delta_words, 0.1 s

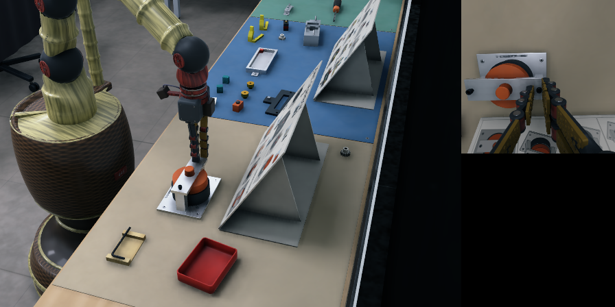R -101 837 1121, -1 100 0, 29 0 96, 14. Base. Camera 933, -1 60 80, 100 2 0

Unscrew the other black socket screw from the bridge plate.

R down 1 away 1 cw 31
